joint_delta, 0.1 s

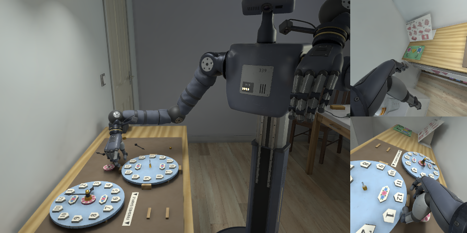R joints 5 34 25 77 66 -87 -50, 442 -465 60, -12 22 -97, 88 48 0, 33, tips 15 14 111, 15 81 114, 6 43 74, -10 40 64, -22 39 59. L joints 89 64 -55 122 76 -98 52, 475 268 456, 0 0 -100, -100 0 0, 96, tips 15 12 123, 21 -106 124, 4 -106 125, -13 -107 122, -28 -104 102. Torso joints 807. Base. Camera 1042 403 607, -71 -64 -30, -66 75 -2

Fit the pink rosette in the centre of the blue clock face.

R468478536557435570611503t499497501i500502501m500500500r500500502l501500500 B500500500
